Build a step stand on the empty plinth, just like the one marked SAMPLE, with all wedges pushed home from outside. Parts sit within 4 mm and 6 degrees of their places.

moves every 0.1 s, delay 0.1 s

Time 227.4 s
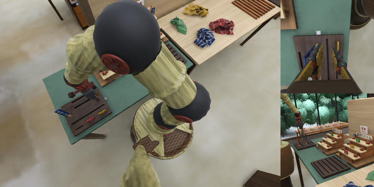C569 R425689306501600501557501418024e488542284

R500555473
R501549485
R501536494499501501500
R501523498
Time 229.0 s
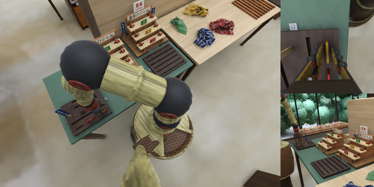C569 R425722296500600500556500417024e468559286

hold
R502498499500499500476
hold
hold
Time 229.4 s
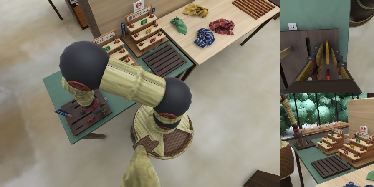C569 R425723296500600500557500418024e468559286

hold
hold
hold
R501498500
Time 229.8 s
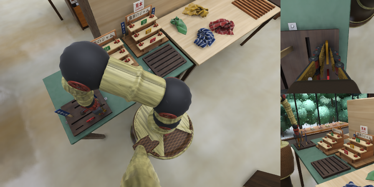C569 R425723296500600500557500418010e468559286

hold
hold
hold
hold
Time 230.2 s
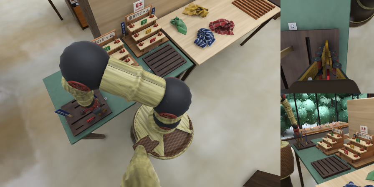C569 R425722296500600500557500418005e468559286

hold
R501490500
R501480501
R502474509
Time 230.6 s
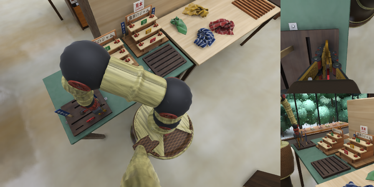C569 R425719296500600500557500418005e470556285

R504474519
R507476535
R508477549
R509478560
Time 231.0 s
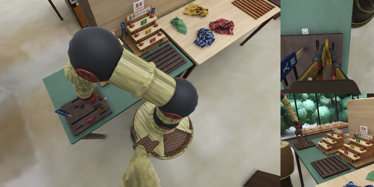C569 R427710308500600499557499418005e477551291

R509479564
R510481565
R511482565
R511482566
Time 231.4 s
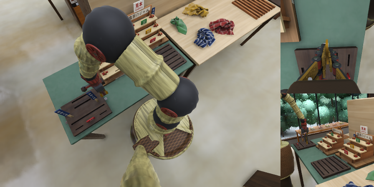C569 R430703333500600499557499418005e483549301

R511482566
R511483566
R511483566
R511483566
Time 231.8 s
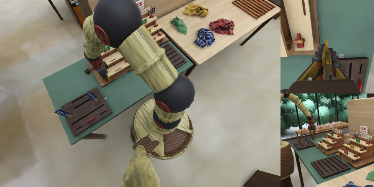C569 R434696359500600499557499418005e486550311

R511483566
R511485566
R510488564
R509492556
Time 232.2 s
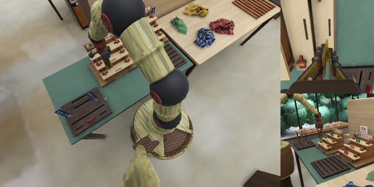C569 R438691385500600499557499418005e487554323

R508495546
R506500531
R504503518
R503504507
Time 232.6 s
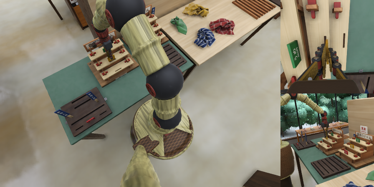C569 R440691398500600499557499418005e487558330

R501500503
hold
hold
R501501499
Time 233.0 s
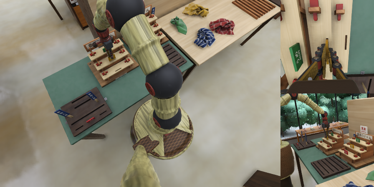C569 R440691400500600500557500418005e487559330

R501504499
R501507499
R501509499
R502508499
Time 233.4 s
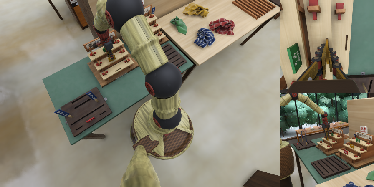C569 R440694399501600500557499418005e487560331

R502507500
hold
hold
hold
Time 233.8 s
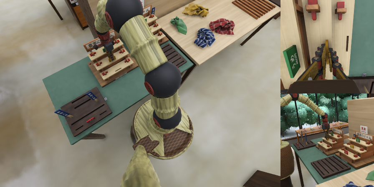C569 R440696400500600500557500418005e486561332

hold
R501500499501500500518
hold
hold
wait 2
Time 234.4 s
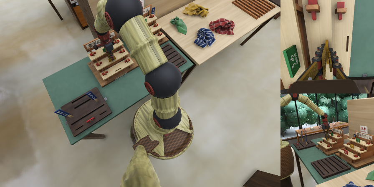C569 R440697399501600501557500418008e486561332

hold
hold
hold
hold
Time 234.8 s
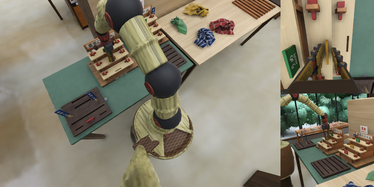C569 R440697399501600501557500418024e486561332

hold
R501488500
R501478499
R500471496
R499473489
